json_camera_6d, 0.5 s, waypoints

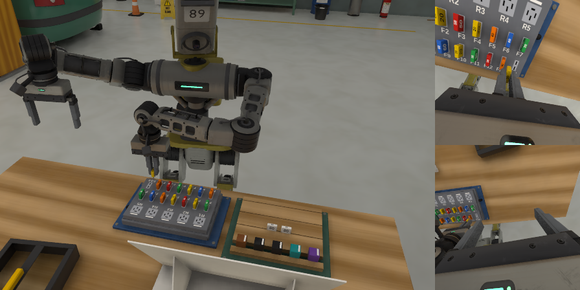R -449 -65 956, -1 84 55, -99 -8 9, 110. L -208 83 1117, -1 84 55, -99 -10 13, 8. Base. Camera 790, 1 -84 -55
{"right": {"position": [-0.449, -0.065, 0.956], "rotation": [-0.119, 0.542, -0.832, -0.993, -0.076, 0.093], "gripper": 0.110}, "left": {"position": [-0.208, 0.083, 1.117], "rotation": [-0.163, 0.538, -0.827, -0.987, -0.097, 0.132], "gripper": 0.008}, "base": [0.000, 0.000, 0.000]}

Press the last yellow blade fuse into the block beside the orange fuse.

{"right": {"position": [-0.448, -0.064, 0.957], "rotation": [-0.120, 0.541, -0.832, -0.993, -0.076, 0.093], "gripper": 0.110}, "left": {"position": [-0.230, 0.106, 1.137], "rotation": [-0.225, 0.526, -0.820, -0.974, -0.138, 0.179], "gripper": 0.000}, "base": [0.000, 0.000, 0.000]}
